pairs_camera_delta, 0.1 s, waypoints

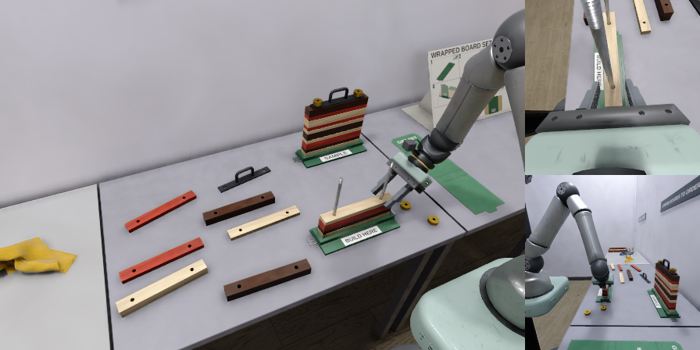R 332 61 944, -65 71 27, -39 -62 68, 46. Camera 777, -1 -74 -68

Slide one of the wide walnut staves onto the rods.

position x=+4 y=-23 z=-17 rotation rx=+0.3 ry=+0.2 rz=-0.2
